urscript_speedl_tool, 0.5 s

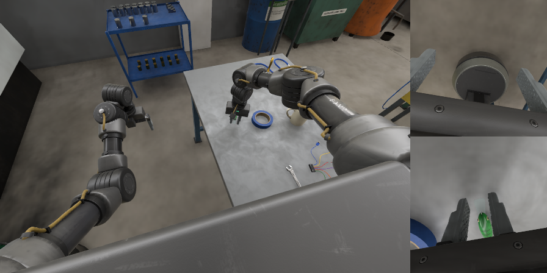R 160 699 553, 0 100 0, -98 0 21, 27. L -302 607 430, 0 100 0, 97 0 26, 110. Base. Camera 723, 0 84 55, 100 0 0

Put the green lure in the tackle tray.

speedl(in_tool([0.001, 0.001, 0.021, 0.00, 0.00, 0.00]), a=5) # right
rq_move(238) # right
speedl(in_tool([0.000, 0.001, 0.000, 0.00, 0.00, 0.00]), a=5) # left
rq_move(0) # left
set_base([0.000, 0.000, 0.000])
